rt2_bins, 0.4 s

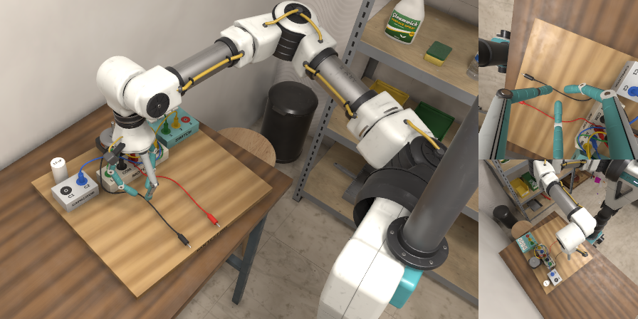R 518 20 962, -14 1 -99, 95 -29 -14, 25, tips 0 -19 199, 16 10 199, -17 10 199. Camera 64 488 1807, 30 -60 -74, -81 -57 13

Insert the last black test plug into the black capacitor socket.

0 83 117 101 154 201 141 218 128 128 128 128 128 128 128 128 128
